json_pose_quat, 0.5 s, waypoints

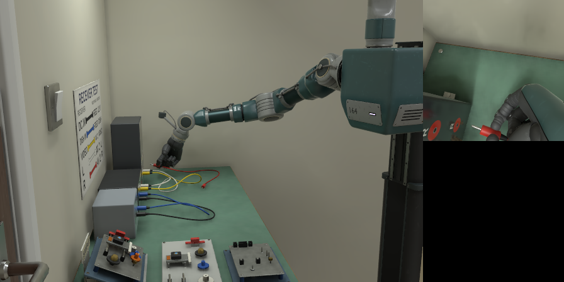R 524 -657 48, 68 31 -67, -21 -79 -58, 0, tips 18 36 106, 18 56 109, 6 45 62, -10 43 56, -22 42 51. Base. Camera 874 922 495, -34 -92 -21, -94 35 -1
{"arm": {"position": [0.524, -0.657, 0.048], "rotation": [0.251, -0.889, 0.209, -0.322], "gripper": 0.000, "thumb": [0.018, 0.036, 0.106], "index": [0.018, 0.056, 0.109], "middle": [0.006, 0.045, 0.062], "ring": [-0.010, 0.043, 0.056], "little": [-0.022, 0.042, 0.051]}, "base": [0.000, 0.000, 0.000]}

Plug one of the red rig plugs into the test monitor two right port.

{"arm": {"position": [0.527, -0.658, 0.048], "rotation": [0.251, -0.888, 0.210, -0.323], "thumb": [0.020, 0.050, 0.099], "index": [0.022, 0.042, 0.100], "middle": [0.006, 0.046, 0.062]}}
